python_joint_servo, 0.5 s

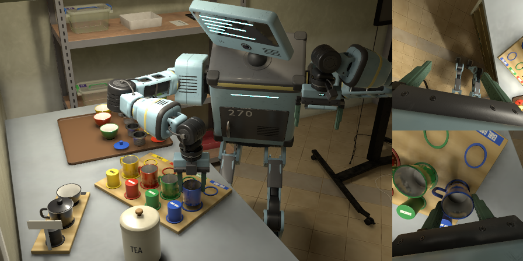R joints -51 141 80 106 94 -83 -123, 502 -171 849, -1 0 -100, -16 99 0, 61. L joints 149 48 -82 119 -60 105 -104, 392 203 1058, 0 0 -100, 0 -100 0, 110. Torso joints 328. Base. Camera 1619 42 1654, -87 -16 -46, -17 98 0
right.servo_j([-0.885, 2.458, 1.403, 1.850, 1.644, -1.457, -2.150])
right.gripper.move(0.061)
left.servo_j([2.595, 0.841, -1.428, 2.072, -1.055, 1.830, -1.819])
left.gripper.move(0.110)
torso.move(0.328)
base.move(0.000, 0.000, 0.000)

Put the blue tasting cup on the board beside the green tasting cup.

right.servo_j([-0.897, 2.455, 1.389, 1.855, 1.620, -1.434, -2.145])
right.gripper.move(0.051)
